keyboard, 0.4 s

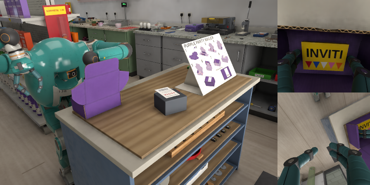R -483 345 849, 18 98 -6, 92 -14 37, 29, tips 0 -24 145, 12 22 146, -12 22 146. L -238 481 966, 1 100 0, 74 0 67, 124, tips 0 72 146, 12 -69 147, -12 -69 147. Base. Camera 513, -2 41 91, 100 5 0

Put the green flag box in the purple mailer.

R> d17 w13 e1 j1 z10 thumb 0 -9 0 index 0 8 0 middle 0 9 0 L> r16 z2 thumb 0 -1 0
